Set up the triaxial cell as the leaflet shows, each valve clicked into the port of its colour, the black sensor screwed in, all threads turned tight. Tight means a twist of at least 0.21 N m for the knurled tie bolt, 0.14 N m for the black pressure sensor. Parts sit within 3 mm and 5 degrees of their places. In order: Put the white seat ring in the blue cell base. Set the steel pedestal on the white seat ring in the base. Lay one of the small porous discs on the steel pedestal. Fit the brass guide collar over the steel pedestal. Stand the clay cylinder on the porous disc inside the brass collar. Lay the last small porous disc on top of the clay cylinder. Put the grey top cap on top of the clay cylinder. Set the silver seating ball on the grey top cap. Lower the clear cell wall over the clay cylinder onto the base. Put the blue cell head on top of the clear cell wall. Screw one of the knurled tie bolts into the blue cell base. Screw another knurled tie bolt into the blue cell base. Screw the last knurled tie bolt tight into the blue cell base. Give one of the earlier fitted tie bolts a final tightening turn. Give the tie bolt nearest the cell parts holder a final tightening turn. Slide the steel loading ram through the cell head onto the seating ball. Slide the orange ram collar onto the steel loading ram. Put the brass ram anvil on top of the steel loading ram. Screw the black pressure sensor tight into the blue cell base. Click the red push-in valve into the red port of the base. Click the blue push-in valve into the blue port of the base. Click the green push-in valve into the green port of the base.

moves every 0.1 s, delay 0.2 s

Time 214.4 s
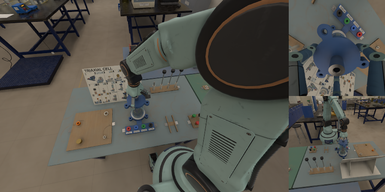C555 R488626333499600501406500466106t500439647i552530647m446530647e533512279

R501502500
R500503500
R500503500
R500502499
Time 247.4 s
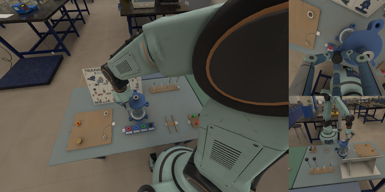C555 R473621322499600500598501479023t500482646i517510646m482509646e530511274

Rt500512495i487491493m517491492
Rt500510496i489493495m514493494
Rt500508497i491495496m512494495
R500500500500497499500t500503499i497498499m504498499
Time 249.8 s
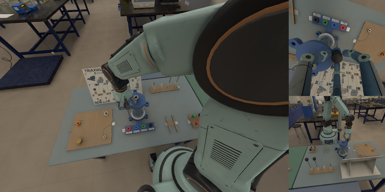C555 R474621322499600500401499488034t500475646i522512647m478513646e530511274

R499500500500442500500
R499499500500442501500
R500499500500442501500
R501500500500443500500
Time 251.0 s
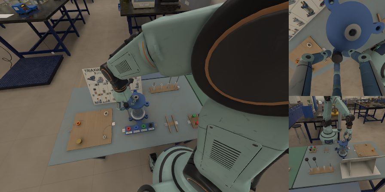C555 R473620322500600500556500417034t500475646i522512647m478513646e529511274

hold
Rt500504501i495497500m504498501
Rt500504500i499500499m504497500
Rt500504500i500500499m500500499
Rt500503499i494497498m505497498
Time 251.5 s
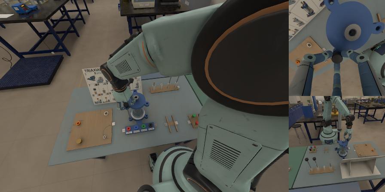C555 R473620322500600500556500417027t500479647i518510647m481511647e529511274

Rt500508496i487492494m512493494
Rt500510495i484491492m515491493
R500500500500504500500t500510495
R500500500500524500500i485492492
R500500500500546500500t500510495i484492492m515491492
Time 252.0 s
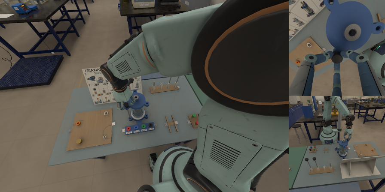C555 R474621322500600500554500416024t500481646i517509646m482511646e529511274

R500500500500556500500t500511495i483491492m516490492
R500500500500558500500t500513494i481491490m517489490
R499500500500559500500t500514493i479490489m519489489
R499500501500558500500
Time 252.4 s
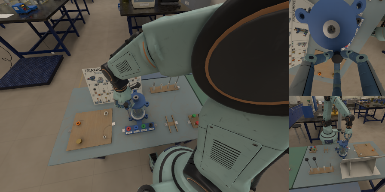C555 R474621322499600500479499402023t500481646i518509646m483511646e530511274

R499500501500558500500m518489490
R499500501500558500500
R499500501500558500500
R499500501500558500500
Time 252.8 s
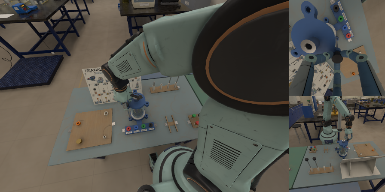C555 R474621322499600500411499453023t500481646i518509646m484511646e530511275

R499500501500559500500
R499500501500558500500
R499500501500559500500i478492489m517489490
R500500501500558500500
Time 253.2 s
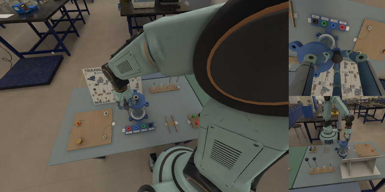C555 R474621322499600500408499538023t500481646i518508646m484510646e530511274

R500500501500559500500
R500500501500559500500
R500500501500558500500
R500500501500558500500
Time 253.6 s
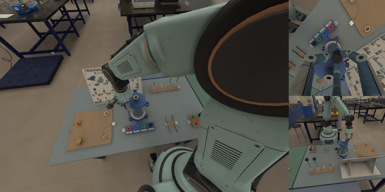C555 R474621322498600501471499596023t500481646i517508646m483510646e530511274

R500500501500559500500
R500500501500558500500
R500500501500558500500
R500500501500559500500
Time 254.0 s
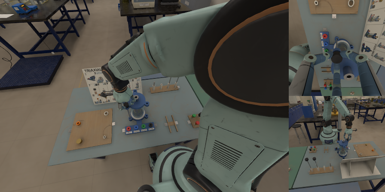C555 R474621322499600501555500584023t500481646i517509646m483510646e530511274

R500500501500559500500
R500500501500559500500
R500500500499558500500
R500500500499555500500
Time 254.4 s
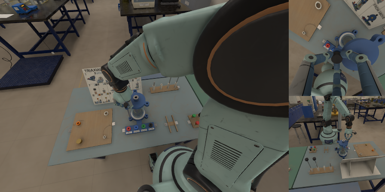C555 R474621322499600501599501511023t500481646i516509646m482510646e530511274

R500500500500534500500
hold
R500500500500502500500
hold
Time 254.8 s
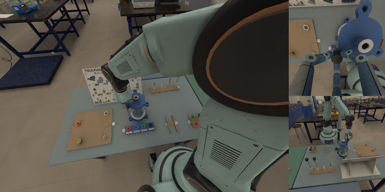C555 R474621322499600500592501460023t500481646i517509646m482510646e530511274

hold
R500500500500496500500t500511495i485494493m514492493
R500500500500490500500t500504499i495498498m505497498
R500500500500472500500t500499500i501500500m499501500
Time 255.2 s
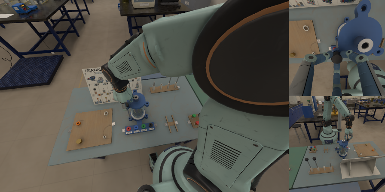C555 R474621322499600500592501462023t500481646i516509646m482510646e530511274

R500500500500453500500t500497500i503501500m498502500
R500500500500446500500t500496500i504501500m498502500
R500500500500443500500
R500500500500443501500t500499500i503501500
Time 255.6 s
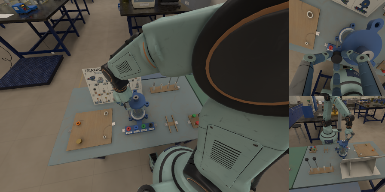C555 R474621322499600500598501520029t500477646i519511646m480511646e530511274

R500500500500443501500t500499500i502501500m499501500
R500500500500443500500i501501500
R500500500500443500500t500499500
R500500500500443500500
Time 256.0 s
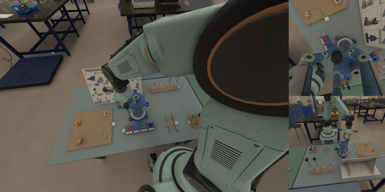C555 R474621322499600500549500587034t500476646i522512647m478512647e530511274

R500500501500444500500t500499500
R500500500500443500500
R500500500500443500500
R500500500500444500500
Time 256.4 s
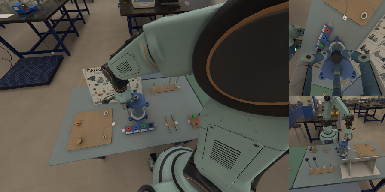C555 R474621322499600500466499594034t500475646i522512647m478512647e530511274

R500500500500443500500
R500500500500443500500
R500500500500443500500
R500500500500443500500
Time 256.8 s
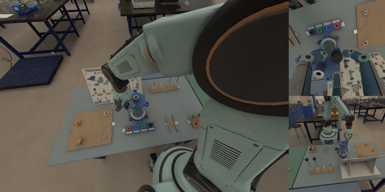C555 R474621322499600500407499537035t500474646i522512647m478512647e530511274

R500500500500444500500
R500500500500444500500
R500500500500444500500
R499500500500443500500
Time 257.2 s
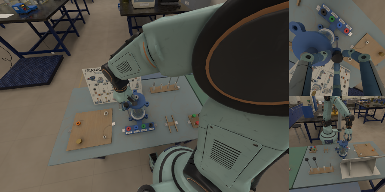C555 R474621322499600500411499454035t500474646i522512647m478512647e530511274

R499500500500443500500
R500500500500444501500
R500500500500448501500
R500500500500467500500
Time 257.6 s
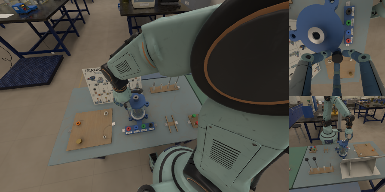C555 R473621322499600500476500403035t500474646i522512647m478512647e530511275

R500500500500489500500
hold
hold
Rt500504500i496498500m504498500
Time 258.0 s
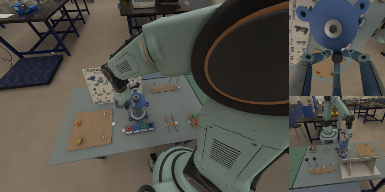C555 R473621322499600500506500400035t500474646i522512647m478512647e530511275

hold
Rt500504500i496498500m504498500
Rt500504500i499500500m505497500
Rt500504500i500500499m501500500
Rt500502500
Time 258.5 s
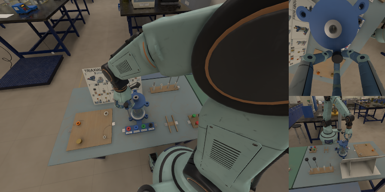C555 R473621322499600500505500400027t500479646i519511647m481511647e530511275

Rt500505498i491495497m508495496
Rt500510495i484491493m516491492
R500500500500504500500t500514493i479488489m521488488
R500500500500523500500t500509496i486493494m514492493
R500500500500545500500
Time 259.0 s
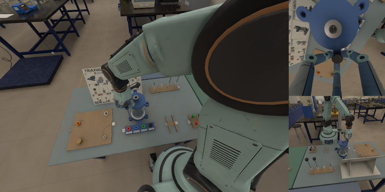C555 R473621322499600500505500400024t500481646i518510646m483510647e530511275

R500500500500555499500
R500500500500557499500t500510495i484493492m515491492
R500500500500557500500t500511494i482492491m516490491
R500500500500557500500t500513494i481491490m518490490
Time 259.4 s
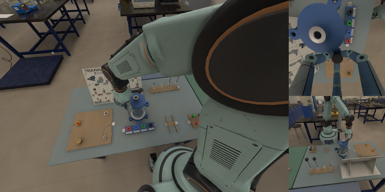C555 R474621322499600500442500418023t500481646i518510646m483510646e529511275

R500500501500557500500t500514493i480491489m519489489
R500500501500557500500
R500500500500557500500i480491490
R500500500500557500500
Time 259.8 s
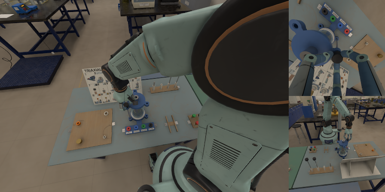C555 R474621322499600500401499490023t500481646i518509646m484509646e530511275

R500500501500557500500
R499500501500558500500
R499500501500558500500
R500500501500557500500
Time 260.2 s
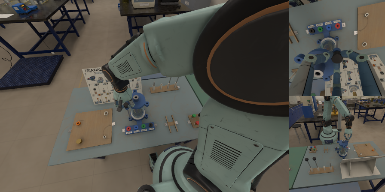C555 R474621322499600500427499569023t500481646i518509646m484509646e530511274

R500500501500557500500
R500500501500558500500
R500500501500558500500i480493490m519491489
R500500501500556500500
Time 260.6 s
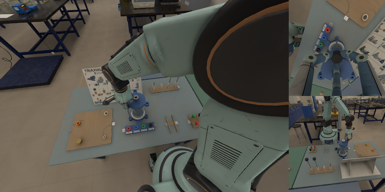C555 R474621322499600501505499600023t500481646i518509646m483508646e530511274

R500500501500557500500
R500500501500558500500
R500500501500558500500
R500500501500557500500
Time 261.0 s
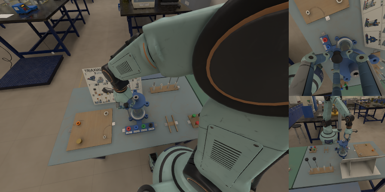C555 R474621322499600501579500562023t500481646i517509646m483509646e530511274

R500500501500556500500
R500500501500553500500
R500500501500533500500
hold
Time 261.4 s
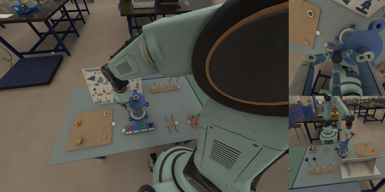C555 R473621322499600500598501481023t500481646i517510646m483509646e530511275

hold
hold
R501499501500500500500t500507497i490495496m511495495
Rt500499500i500499500m501500500
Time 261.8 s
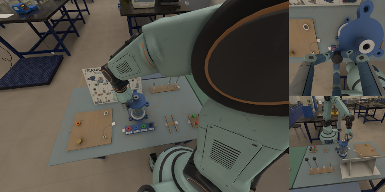C555 R474621322499600500593501463023t500481646i517510646m482509646e530511275

Rt500498500i502501500m498501500
Rt500496500i503502500m497502500
R500500500t500492500i507504500m493505500
Rt500492500m493505499
Rm496504499
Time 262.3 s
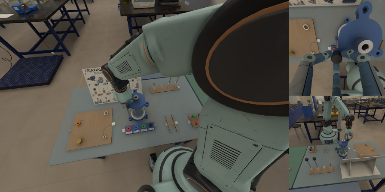C555 R474621322499600500593501463033t500476646i521512646m478511647e530511274

Rm499501500
hold
hold
R500495500t500500501
R500487500
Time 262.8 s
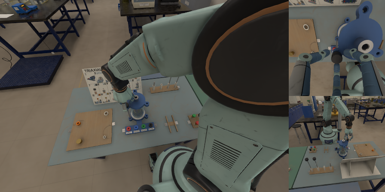C555 R474621322499600500593501463043t500470646i525514647m474515647e530511274

R502481502500498500500
R505477505500494500500
R513478513500486500500
R523485523500474500500
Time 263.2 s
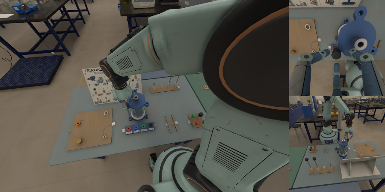C555 R475613323499600500594501466043t500470647i525514647m474514647e533509272

R531492530500466500500
R535497534500461500500
R538501536500459499500
R538503537500458499500
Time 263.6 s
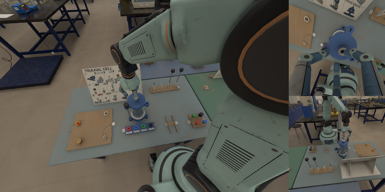C555 R487609335498600500599502513043t500470647i525514647m474514647e537509273

R537504537501458500500
R537504536501458500500
R538503536501458500500
R538503537501457499500
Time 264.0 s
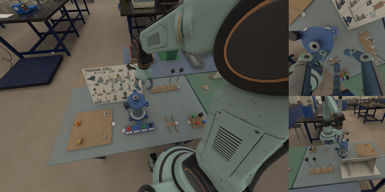C555 R504610351499600500573501569043t500470647i525514647m474514647e539511280

R538504537501458499500
R538504536500458500500
R537504536500458500500
R537504537501458500500
